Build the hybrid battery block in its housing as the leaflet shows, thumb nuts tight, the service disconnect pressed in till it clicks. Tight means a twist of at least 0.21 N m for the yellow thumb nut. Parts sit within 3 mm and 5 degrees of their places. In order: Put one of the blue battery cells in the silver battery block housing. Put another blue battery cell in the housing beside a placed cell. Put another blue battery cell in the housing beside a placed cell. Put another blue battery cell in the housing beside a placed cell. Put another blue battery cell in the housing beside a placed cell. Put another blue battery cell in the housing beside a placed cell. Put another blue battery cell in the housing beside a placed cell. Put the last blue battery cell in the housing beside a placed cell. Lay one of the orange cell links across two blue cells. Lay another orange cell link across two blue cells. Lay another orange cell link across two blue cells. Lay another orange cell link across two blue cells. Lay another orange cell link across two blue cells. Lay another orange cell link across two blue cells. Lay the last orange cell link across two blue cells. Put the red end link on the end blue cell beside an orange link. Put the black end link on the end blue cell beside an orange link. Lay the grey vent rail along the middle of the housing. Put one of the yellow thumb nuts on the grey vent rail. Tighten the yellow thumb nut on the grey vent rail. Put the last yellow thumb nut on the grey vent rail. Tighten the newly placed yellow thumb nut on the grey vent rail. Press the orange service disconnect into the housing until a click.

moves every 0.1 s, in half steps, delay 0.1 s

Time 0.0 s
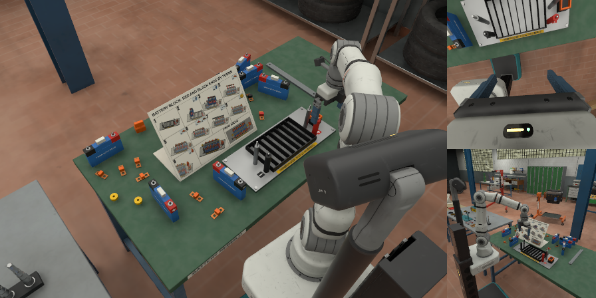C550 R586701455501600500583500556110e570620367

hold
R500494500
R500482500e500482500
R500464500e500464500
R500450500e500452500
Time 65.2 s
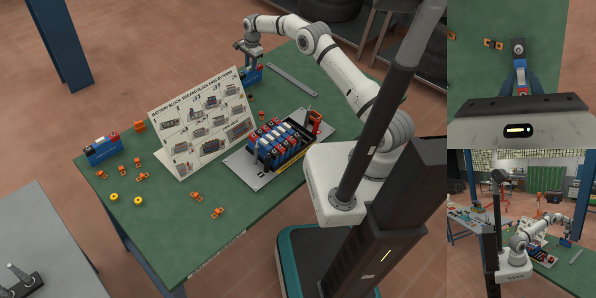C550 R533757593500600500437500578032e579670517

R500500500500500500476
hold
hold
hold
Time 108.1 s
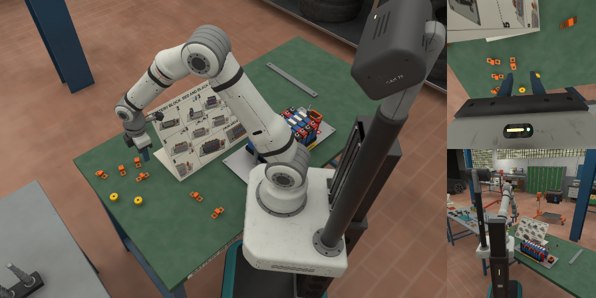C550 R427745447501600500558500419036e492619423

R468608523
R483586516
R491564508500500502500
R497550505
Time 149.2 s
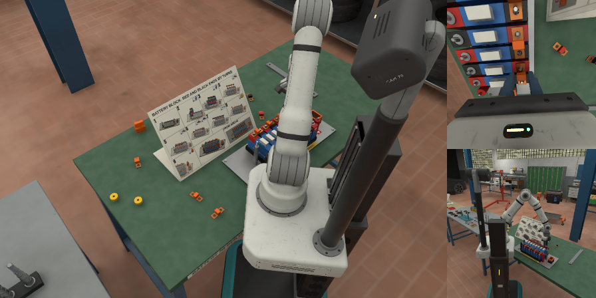C550 R571751517501600501434500575028e559619460

R463448477498514498500
R437466460497522496508
R409486441497530496500
R392498430497536496500
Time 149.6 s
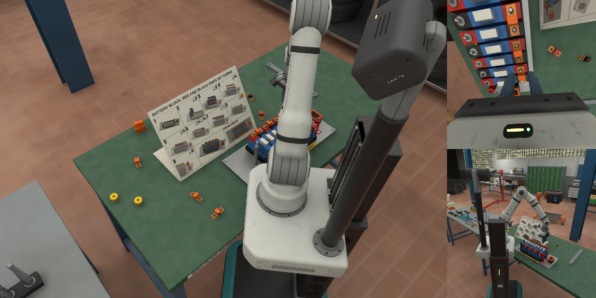C550 R562741511503600500443501582033e551611449

R386510421495540497500
R384516419497542495500
R387520416497542495500
R389522414497542495500
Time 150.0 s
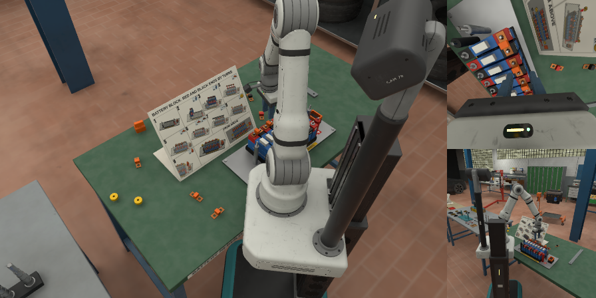C550 R542743497506600498465504594036e543609444

R391526412497542496500
R392528409499542494500
R396530407499542494500
R399530404499542494500
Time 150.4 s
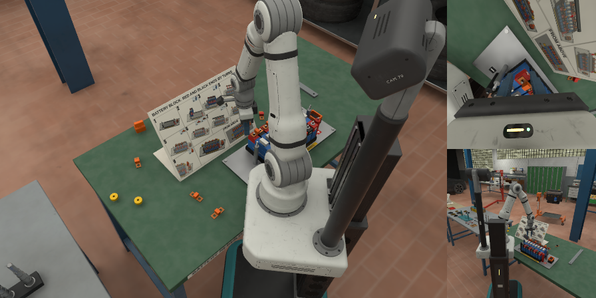C550 R520748480509599495493506600036e532608440

R403532401499542494500
R406532398499542494500
R408534396499542494500
R410536396501540494500
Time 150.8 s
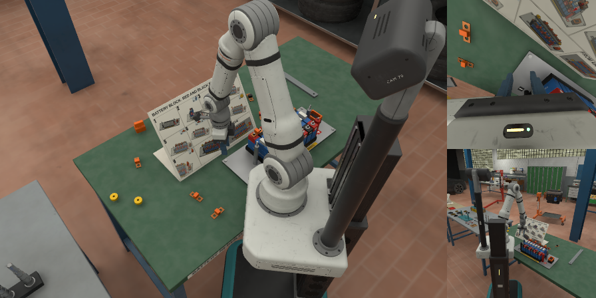C550 R500754460513599492522505597036e517611437

R412540395501540494500
R418542398501538494500
R432540416499532494500
R448536435499524496500
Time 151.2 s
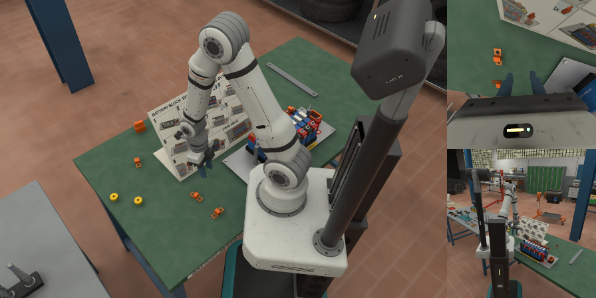C550 R483762439516598490548501588036e500616430

R465530456500518498500
R476524472500512500500
R487518486
R493514493498502500500
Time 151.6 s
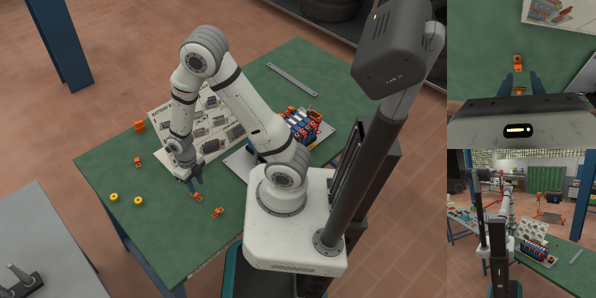C550 R475768429517598488559499580036e490621426

hold
hold
hold
hold
